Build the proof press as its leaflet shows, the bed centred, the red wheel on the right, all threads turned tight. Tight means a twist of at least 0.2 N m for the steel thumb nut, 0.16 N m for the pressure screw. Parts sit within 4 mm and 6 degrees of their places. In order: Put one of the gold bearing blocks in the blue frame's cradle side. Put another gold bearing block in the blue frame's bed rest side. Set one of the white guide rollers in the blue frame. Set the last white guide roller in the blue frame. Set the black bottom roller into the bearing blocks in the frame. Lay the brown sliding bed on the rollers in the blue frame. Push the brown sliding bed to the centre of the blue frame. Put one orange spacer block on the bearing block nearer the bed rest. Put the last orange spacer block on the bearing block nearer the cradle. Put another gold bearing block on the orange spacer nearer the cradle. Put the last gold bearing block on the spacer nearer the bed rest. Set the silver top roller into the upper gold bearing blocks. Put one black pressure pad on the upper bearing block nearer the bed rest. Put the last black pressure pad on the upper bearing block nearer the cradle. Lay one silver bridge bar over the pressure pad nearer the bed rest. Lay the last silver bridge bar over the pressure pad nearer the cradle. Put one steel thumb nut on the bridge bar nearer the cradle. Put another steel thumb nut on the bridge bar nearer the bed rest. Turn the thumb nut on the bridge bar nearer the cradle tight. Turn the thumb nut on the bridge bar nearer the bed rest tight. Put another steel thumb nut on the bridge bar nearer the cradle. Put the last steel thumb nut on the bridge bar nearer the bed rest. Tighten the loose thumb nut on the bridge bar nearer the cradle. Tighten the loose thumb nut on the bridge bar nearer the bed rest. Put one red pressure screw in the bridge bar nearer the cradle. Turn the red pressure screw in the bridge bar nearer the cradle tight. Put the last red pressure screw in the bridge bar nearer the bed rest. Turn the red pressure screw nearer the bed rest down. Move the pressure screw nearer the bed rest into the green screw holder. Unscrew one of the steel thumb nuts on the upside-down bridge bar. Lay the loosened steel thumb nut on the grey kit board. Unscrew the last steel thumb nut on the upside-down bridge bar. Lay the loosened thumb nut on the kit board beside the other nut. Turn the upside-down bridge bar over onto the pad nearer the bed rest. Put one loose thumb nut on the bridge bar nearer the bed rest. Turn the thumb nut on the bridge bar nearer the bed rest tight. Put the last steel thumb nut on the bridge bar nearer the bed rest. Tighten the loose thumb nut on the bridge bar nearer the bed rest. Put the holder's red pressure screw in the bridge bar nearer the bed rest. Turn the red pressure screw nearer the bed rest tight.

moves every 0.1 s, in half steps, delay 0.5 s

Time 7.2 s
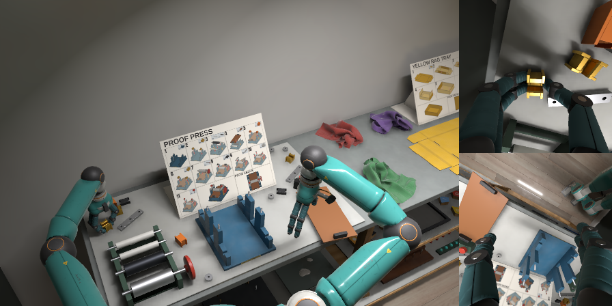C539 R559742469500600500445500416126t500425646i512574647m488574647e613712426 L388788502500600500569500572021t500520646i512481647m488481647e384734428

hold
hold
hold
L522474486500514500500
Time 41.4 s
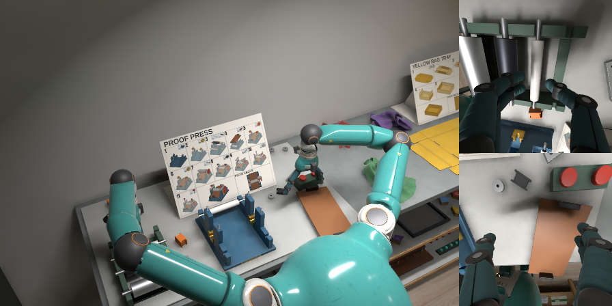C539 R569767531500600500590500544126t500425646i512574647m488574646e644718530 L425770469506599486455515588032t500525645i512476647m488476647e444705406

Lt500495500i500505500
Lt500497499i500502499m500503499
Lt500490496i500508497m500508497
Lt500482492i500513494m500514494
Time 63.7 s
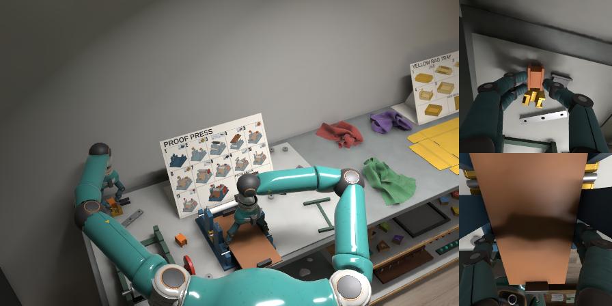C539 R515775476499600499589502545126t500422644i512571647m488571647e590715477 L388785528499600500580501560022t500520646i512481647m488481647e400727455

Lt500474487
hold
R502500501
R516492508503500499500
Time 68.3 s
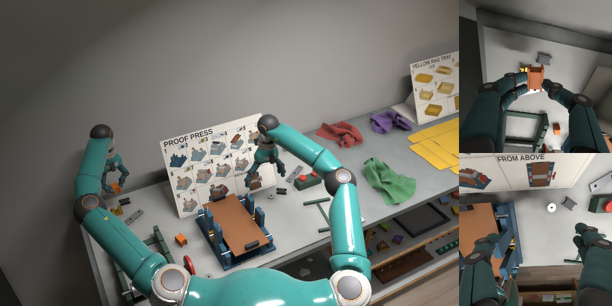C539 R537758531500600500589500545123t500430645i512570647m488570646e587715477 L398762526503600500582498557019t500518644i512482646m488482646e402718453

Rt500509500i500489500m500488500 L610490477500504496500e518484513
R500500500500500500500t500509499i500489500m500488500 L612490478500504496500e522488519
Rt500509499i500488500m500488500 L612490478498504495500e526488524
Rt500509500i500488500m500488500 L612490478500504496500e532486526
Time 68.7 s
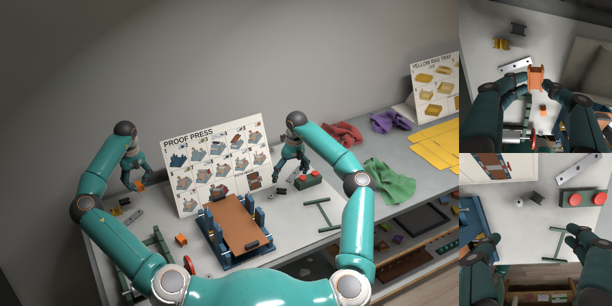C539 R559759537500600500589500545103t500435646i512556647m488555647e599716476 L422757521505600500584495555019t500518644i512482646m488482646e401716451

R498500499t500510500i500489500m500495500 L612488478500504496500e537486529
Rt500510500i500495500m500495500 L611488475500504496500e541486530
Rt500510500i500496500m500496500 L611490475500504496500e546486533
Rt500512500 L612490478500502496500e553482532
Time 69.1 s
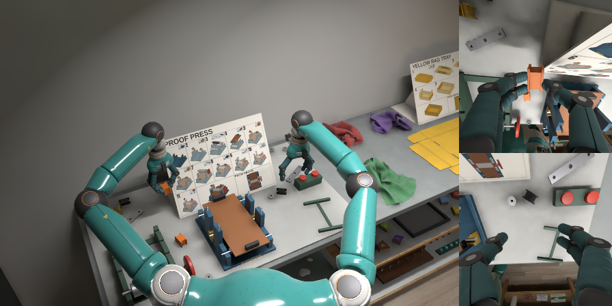C539 R562758537500600500589500545078t500447646i512542647m488541647e600717475 L447754516508600500585493552019t500518644i512482646m488482646e405713454

Rt500503499i500496499m500497499 L612490478500502496500
Rt500511497i500489497m500489497 L610490477500504496500
Rt500502500i500499500m500499500 L610490477501504494500t500475488i500522490
Rt500510499i500495499m500495499 L612488478501504494500
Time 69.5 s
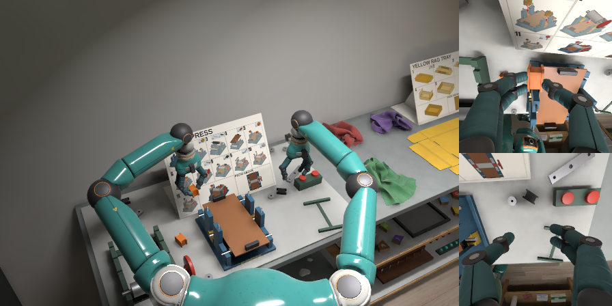C539 R562758537500600500589500545056t500458646i512530647m488532647e600717475 L472752511511599500586491550019t500518644i512482646m488482646e413710461

Rt500500501i500505501m500505501 L607492480
Rm500504501 L578508484499502497500e555492515
Rt500497501 L547520489
L520516496
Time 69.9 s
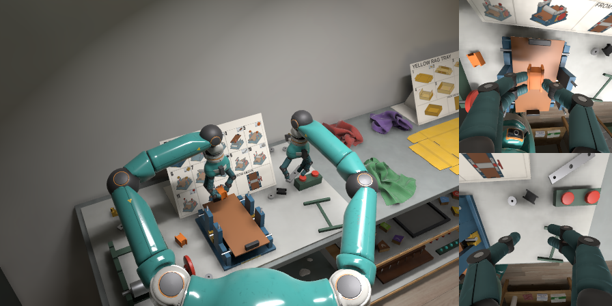C539 R562759537500600500589500545037t500470644i512523645m488524645e600717475 L500750506514599500587488547019t500518644i512482646m488482646e431705470

hold
L498500499501500498500
hold
hold
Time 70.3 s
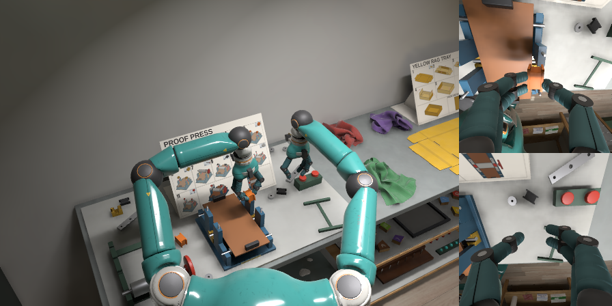C539 R562759537500600500589500545036t500472645i512526646m488526646e600717475 L519749502516599499588486546019t500518644i512482646m488482646e442704474

L499500502
hold
L500504500499502502500
L501512498498504504500
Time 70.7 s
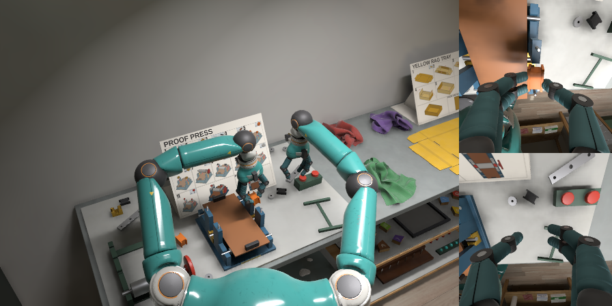C539 R562759537500600500589500545040t500471645i512527646m488528647e600717475 L522751501517599500588485546019t500518644i512482646m488482646e444704474

L500516500500504504500
L500514500
L502510501
L505504504
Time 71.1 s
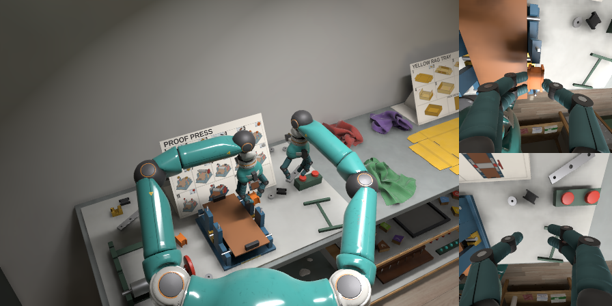C539 R562759537500600500589500545040t500471645i512527646m488528647e600717475 L522751501517599500588485546019t500518644i512482646m488482646e443704474

L505502504502500501500
L502504501505500503500
L503504499507498508500
L505506498504498515500
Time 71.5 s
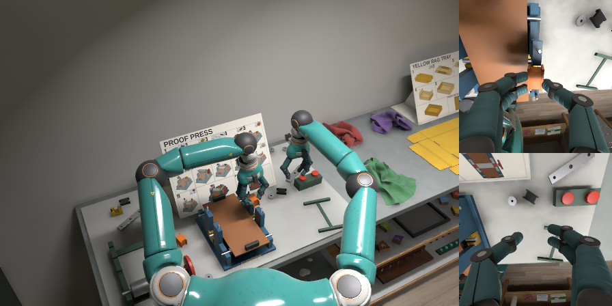C539 R562759537500600500589500545040t500471645i512527646m488528647e600717475 L522754501515599499589487543019t500518644i512482646m488482646e444705475

L506506501501500516500
hold
R500500500 L500500500
hold
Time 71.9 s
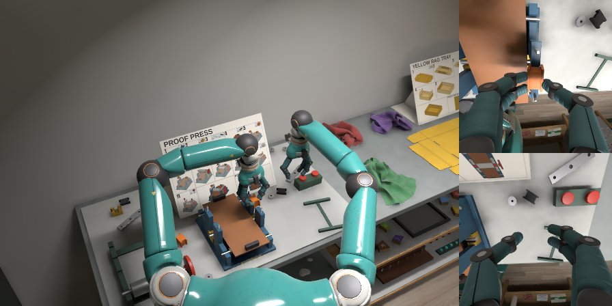C539 R562758537500600500589500545040t500471645i512527646m488528647e600717475 L522755502514599501589487543019t500518644i512482646m488482646e445705475

hold
hold
hold
L500502500
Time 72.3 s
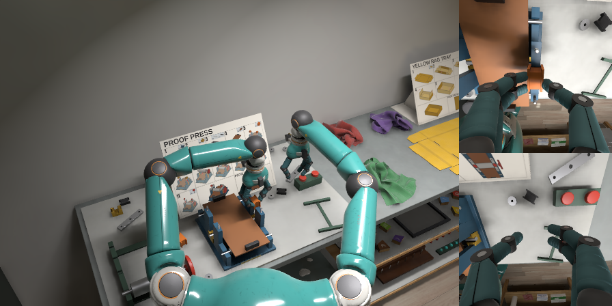C539 R562759537500600500589500545040t500471645i512527646m488528647e600717475 L523756502504600503590495544019t500518644i512482646m488482646e450704476

hold
hold
hold
L502526501497500505500
L504550502495500511500
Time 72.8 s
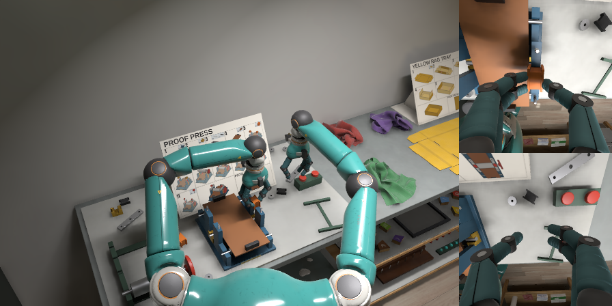C539 R562759537500600500589500545040t500471645i512527646m488528647e600717475 L523756502505600503590495544019t500518644i512482646m488482646e450704476

L504554502494500508500
L502544501
L500532500
L501522498
L500514500
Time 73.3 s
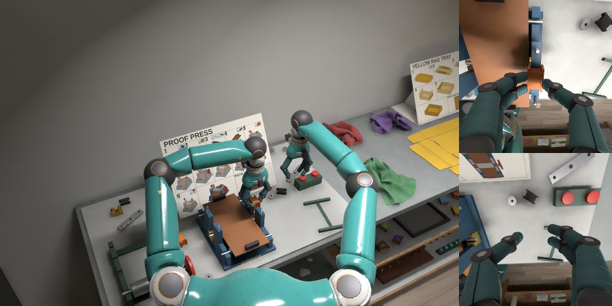C539 R562758537500600500589500545040t500471645i512527646m488528647e600717475 L523758502503600502590496544019t500518644i512482646m488482646e451705476

hold
hold
hold
hold
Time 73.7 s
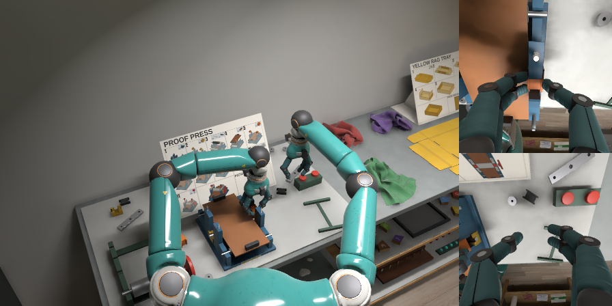C539 R562759537500600500589500545040t500471645i512527646m488528647e600717475 L523768502499600499590501544019t500518644i512482646m488482646e453709479

L500506500t500481492i500517494m500518493
L500514500t500493498i500506498m500506498
L500512500t500501500i500499500m500499500
Lt500502500i500498500m500498500
Lt500503499i500497500m500497500
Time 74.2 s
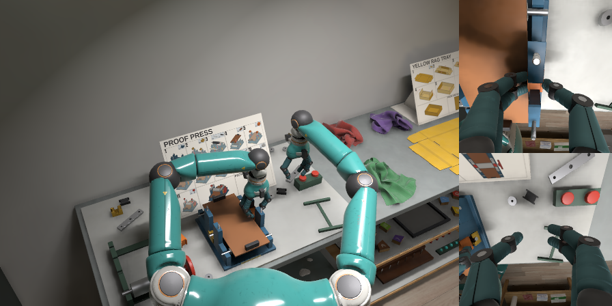C539 R562759537500600500589500545040t500471645i512527646m488528647e600717475 L523770502499600499590501544019t500518644i512482646m488482646e453710479

Lt500503499i500496500m500496500
Li500496500m500496500
Li500496500m500496500
Lm500496501
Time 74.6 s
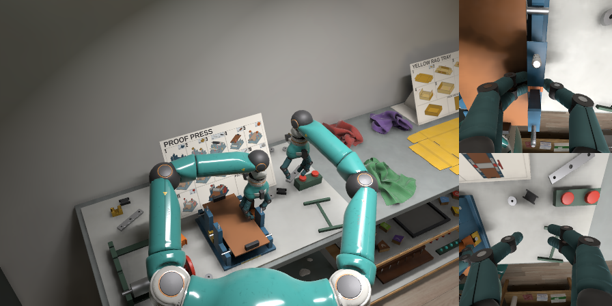C539 R562759537500600500589500545040t500471645i512527646m488528647e600717475 L523771502500600499590501544022t500520645i512481646m488481646e453711479

L500496500i500497501
L500468500m500497501
L498434499t500504501i500497501m500495501e502466486
L480416495501496498500t500505501i500497500m500496500e482454476
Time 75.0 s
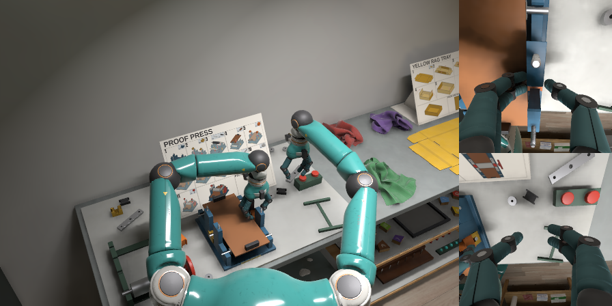C539 R562759537500600500589500545040t500471645i512527646m488528647e600717475 L523772502499600499590501544027t500523644i512478645m488479646e453711479

L457418488500494500500
L425440480500492500500m500499500
L402466474500490500500t500502500i500499500
L392480471500488500500
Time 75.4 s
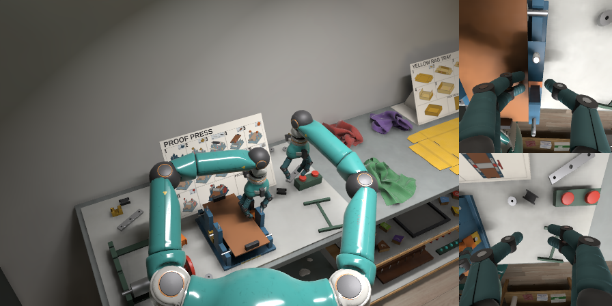C539 R562759537500600500589500545040t500471645i512527646m488528647e600717475 L523767502499600499590501544031t500523644i512475646m488476646e453710479

L390486470499490502500
L390488470499490502500
L390488470499490502500e409504439
L390494470499490502500
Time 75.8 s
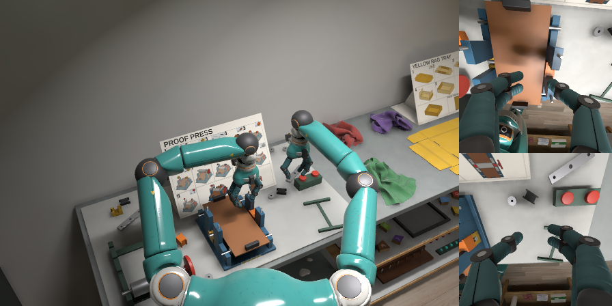C539 R562759537500600500589500545040t500471645i512527646m488528647e600717475 L511752498500600500588500548038t500528645i512473646m488472647e445702473

L395506470500488500500
L404534474498486499500
L420564478497486501500
L447590486499486502500
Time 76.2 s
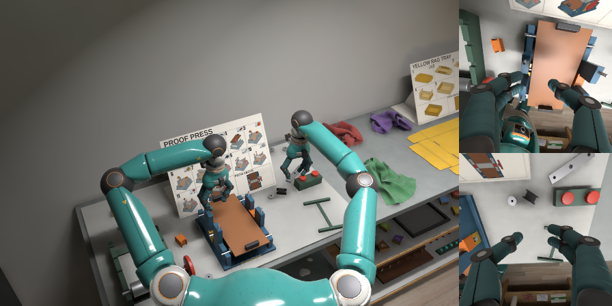C539 R562759537500600500589500545040t500471645i512527646m488528647e600717475 L487749492500600500583500555040t500529645i512472646m488472647e422702463

L475600493499488502500e475526482
L492586498
L498562499500496500500
L500534500
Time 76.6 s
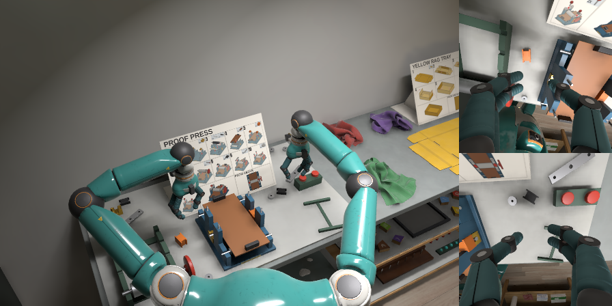C539 R562758537500600500589500545040t500471645i512527646m488528647e600717475 L464753485501600500578500563040t500529645i512472646m488472647e404707449

hold
hold
hold
hold
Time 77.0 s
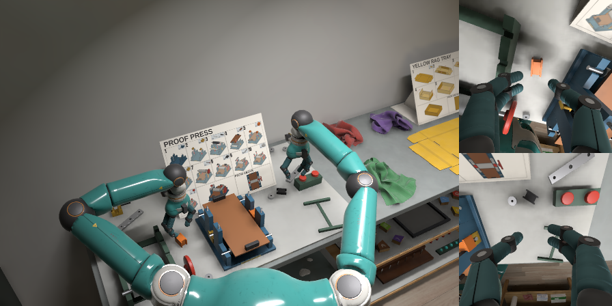C539 R562759537500600500589500545040t500471645i512527646m488528647e600716475 L459773484499600499573501568040t500529645i512472646m488472647e397713443

L499522502500504500500
L499542502500508500500t500497500i500503500m500504500
L499546502t500489500i500511500m500512500
L500538500m500512500
L500522500t500489500i500511500m500507500
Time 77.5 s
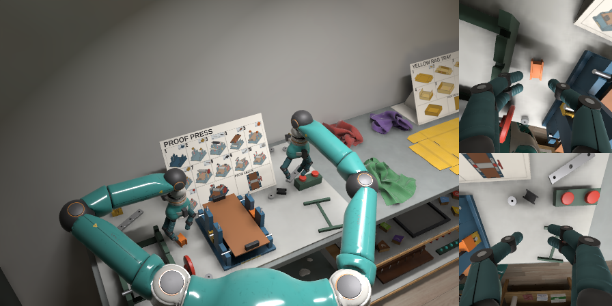C539 R562759537500600500589500545040t500471645i512527646m488528647e600717475 L459775484500600500572501569040t500529645i512472646m488472647e397715444

Lt500494498i500504499m500505498
L500498500t500485494i500511496m500513495
L500496500t500475487i500519492m500521491
Lt500474486i500520491m500521490
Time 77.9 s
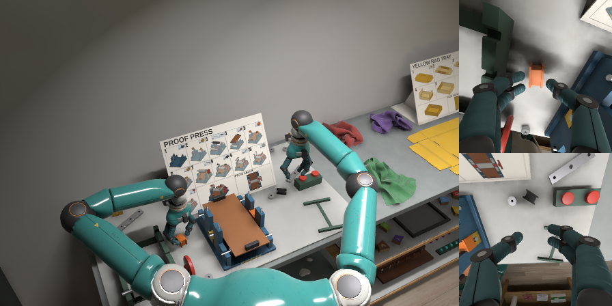C539 R562759537500600500589500545040t500471645i512527646m488528647e600717475 L459784484500600499575501566028t500523645i512478646m488478647e396717445

L500496500t500473486i500522491m500523490
Lt500474487
hold
L500494500501502498500
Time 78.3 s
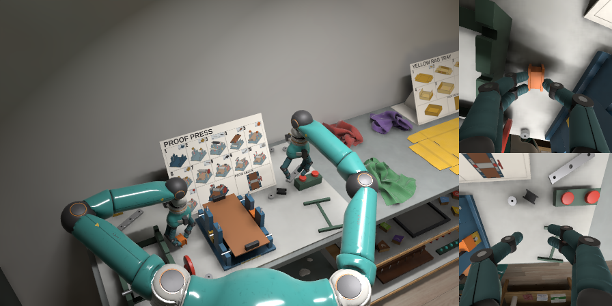C539 R562759537500600500589500545040t500471645i512527646m488528647e600717475 L459785484500600499575501566020t500519645i512482646m488482646e396718445

L502468501501504498500
L506436501500508496500
L522416500500512491500e507474494
L540408499501516489500e515470505
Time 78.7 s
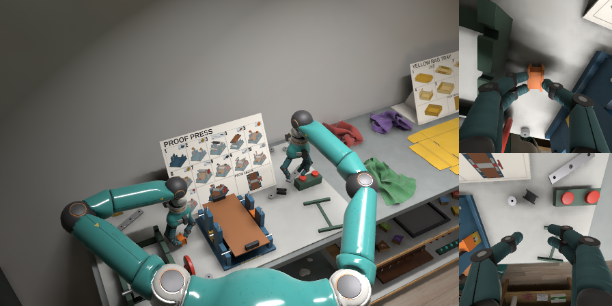C539 R562759537500600500589500545040t500471645i512527646m488528647e600717475 L459784484500600499575501566019t500518644i512482646m488482646e396717445

L559414497501518489500e526468519
L572424497501518489500
L580432498502518487500
L580442498502516487500
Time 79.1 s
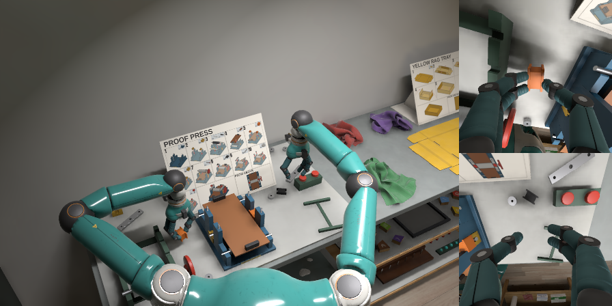C539 R562758537500600500589500545040t500471645i512527646m488528647e600716475 L461772484504600500579497562019t500518644i512482646m488482646e397714443

L561470498502512492500
L537498497500508496500
L516508499
L504504500501500498500
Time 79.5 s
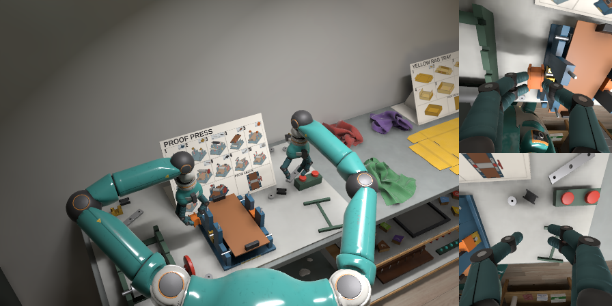C539 R562759537500600500589500545040t500471645i512527646m488528647e600717475 L474756483511599500585491552019t500518644i512482646m488482646e402709447

hold
hold
L499506502499500502500
L499512502499502506500
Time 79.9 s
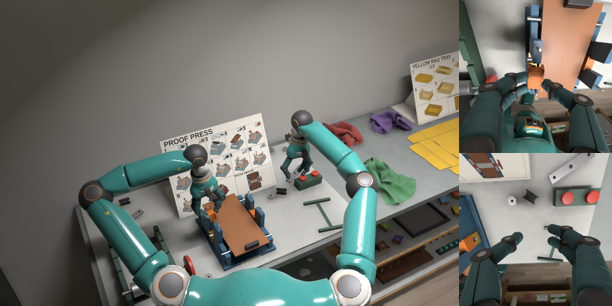C539 R562759537500600500589500545040t500471645i512527646m488528647e600717475 L486751483516599499588486544019t500518644i512482646m488482646e409706454

L500514500
L500510500
L501506503
L505502504
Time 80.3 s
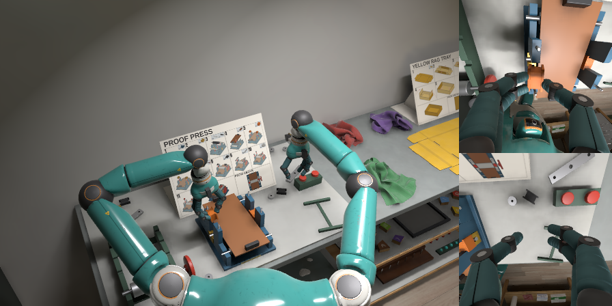C539 R562759537500600500589500545040t500471645i512527646m488528647e600717475 L486751483517599500588485545019t500518644i512482646m488482646e409706454

L504502502504500502500
L503504499506498505500
L504506500506498512500
L505506498503500517500
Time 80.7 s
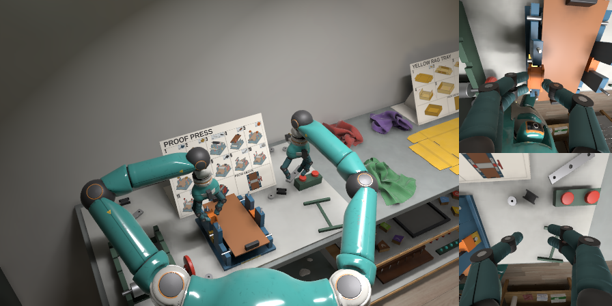C539 R562759537500600500589500545040t500471645i512527646m488528647e600717475 L486754483514599499589488544019t500518644i512482646m488482646e410706455

L504504500500500513500
hold
Li500523490
hold
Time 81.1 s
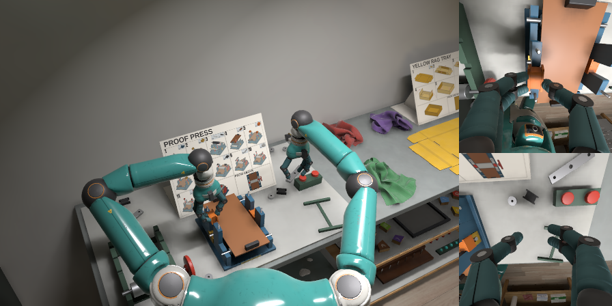C539 R562758537500600500589500545040t500471645i512527646m488528647e600717475 L486755483511599502589489544019t500518644i512482646m488482646e411706456

L500504500
L502526501497500507500e514496509
L504548502493500514500
L502560501495502511500
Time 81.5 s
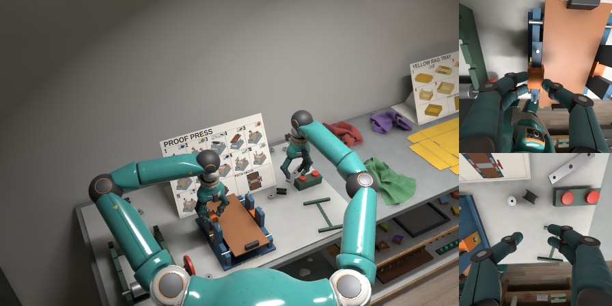C539 R562759537500600500589500545040t500471645i512527646m488528647e600717475 L487755483503600503589496544019t500518644i512482646m488482646e415704459

L500562500t500480491i500517493m500518493
L498546499t500493498i500506498m500506498
L500528500t500501500i500499500m500499500
L500512500t500502500i500498500m500498500
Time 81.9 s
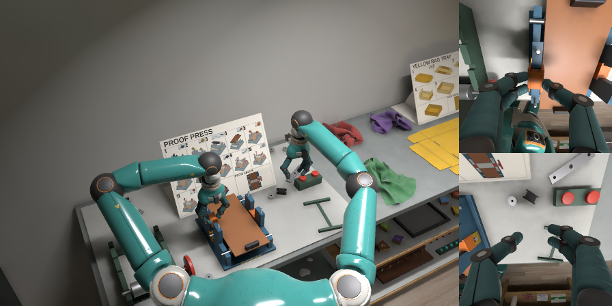C539 R562759537500600500589500545040t500471645i512527646m488528647e600717475 L487759484500600501590500544019t500518644i512482646m488482646e416704459

Lt500502500i500497500m500497500
Lt500503500i500496500m500496500
Lt500503500i500497500m500497500
Lt500503500
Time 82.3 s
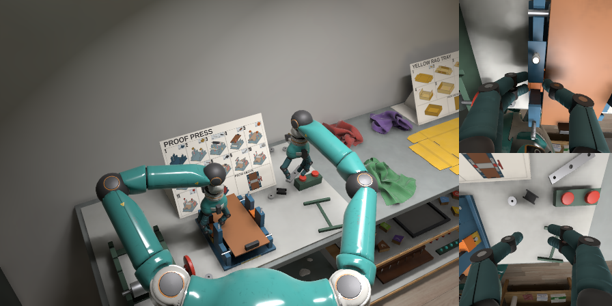C539 R562759537500600500589500545040t500471645i512527646m488528647e600717475 L487771484497600499590503544020t500519645i512482646m488482646e418708463

Lt500503500
L500496500
L500468500
L499434502499502502500t500503500i500496500m500496500
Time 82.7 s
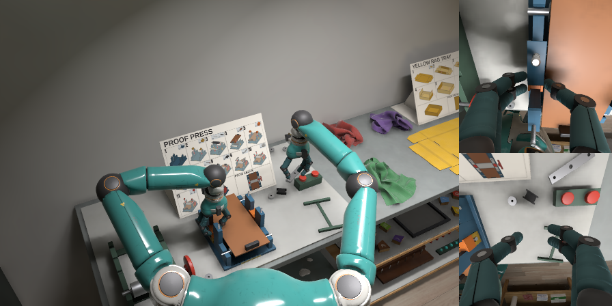C539 R562759537500600500589500545040t500471645i512527646m488528647e600717475 L487771484497600500590503544026t500522645i512478646m488478646e418708464

L491410505499512502500t500503501m500495500e502466481
L479404508500528500500t500503501i500496500
L446432521499544497500t500502501
L413472534498556499500
L397504540498556499500t500501500
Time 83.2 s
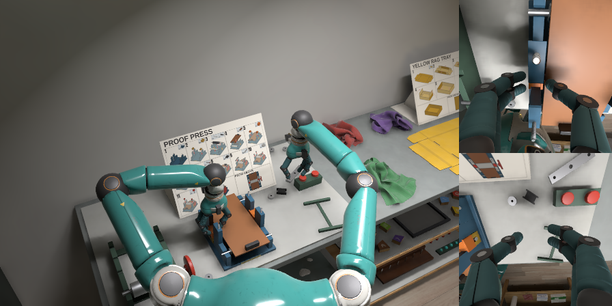C539 R562759537500600500589500545040t500471645i512527646m488528647e600717475 L487769484497600499590503544031t500525644i512477646m488477646e418707463

L397520540498550499500
L400528539498546499500e451528459
L400530539500546500500
L398530538500546500500
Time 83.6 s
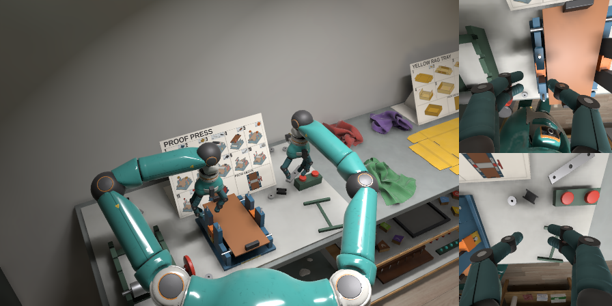C539 R562759537500600500589500545040t500471645i512527646m488528647e600717475 L479750487497600500598503519039t500528645i512473646m488472646e412705456

L398530538500546500500
L400530539500546500500
L400530539501546498500
L400530539501544498500
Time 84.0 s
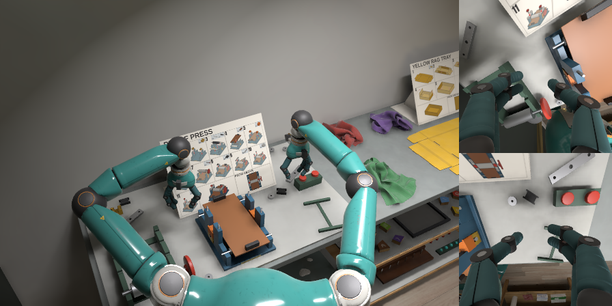C539 R562759537500600500589500545040t500471645i512527646m488528647e600717475 L459753494498600499599502486039t500529645i512472646m488472646e403710450

L400530539502544501500e492506489
L398530538502546501500
L400530539500546500500
L400532539500546500500
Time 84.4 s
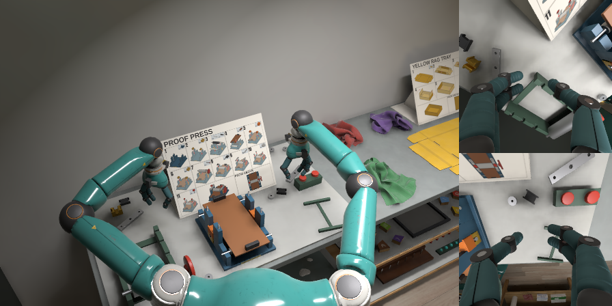C539 R562758537500600500589500545040t500471645i512527646m488528647e600717475 L436760503498600499588501453040t500529645i512472646m488472646e396716443

L405530537502544501500
L431534525502532501500
L463536513500518500500
L486524507500508500500
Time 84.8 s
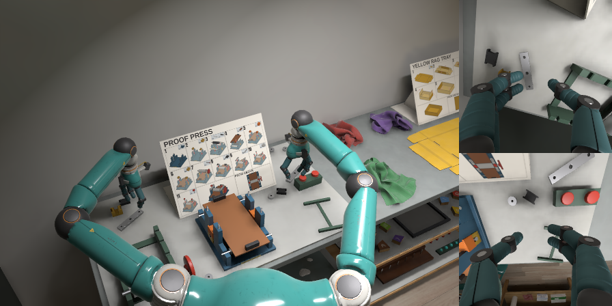C539 R562758537500600500589500545040t500471645i512527646m488528647e600717475 L413767511500600500568500427040t500529645i512472646m488472646e394719441

hold
hold
hold
hold
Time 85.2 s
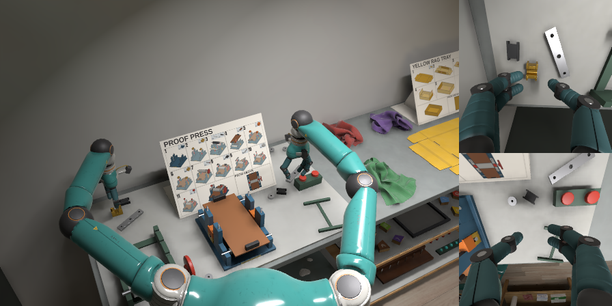C539 R562759537500600500589500545040t500471645i512527646m488528647e600717475 L394774518500600500543500410040t500529645i512472646m488472646e394722445

hold
L505528498500486500500
L508554497500472500500t500496500i500504500m500504500
L505558498500478500500t500488500i500512500m500512500
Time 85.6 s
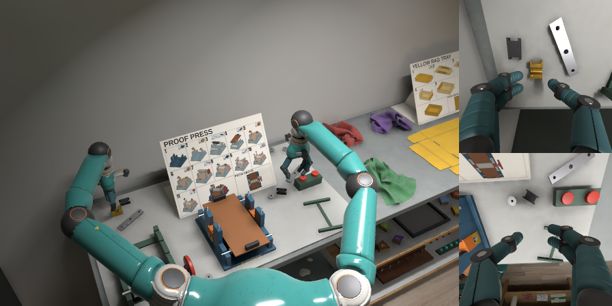C539 R562759537500600500589500545040t500471645i512527646m488528647e600717475 L392777519500600500540500408040t500529645i512472646m488472646e395724445

L503546499t500488500
L501526498t500492500i500508500m500508500
Lt500496498i500502499m500503499
L500500500t500486493i500510495m500511495
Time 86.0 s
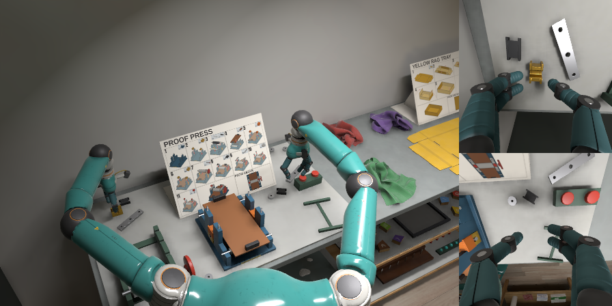C539 R562759537500600500589500545040t500471645i512527646m488528647e600717475 L393783519500600500549500413038t500528645i512473646m488473646e394725445

L500496500t500476487i500518492m500519492
L500494500t500475487i500519492m500520492
Lt500474487i500521492m500522491
hold
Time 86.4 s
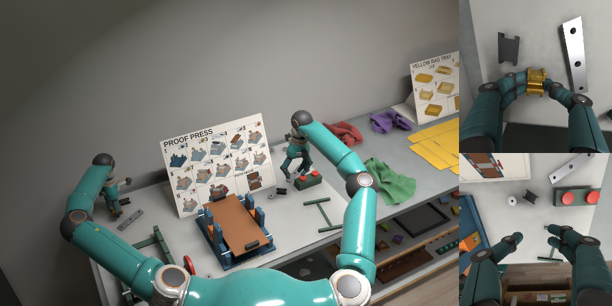C539 R562758537500600500589500545040t500471645i512527646m488528647e600717475 L393789519500600500553500415022t500519646i512481647m488480647e394726445

Li500522491
hold
hold
L500498500
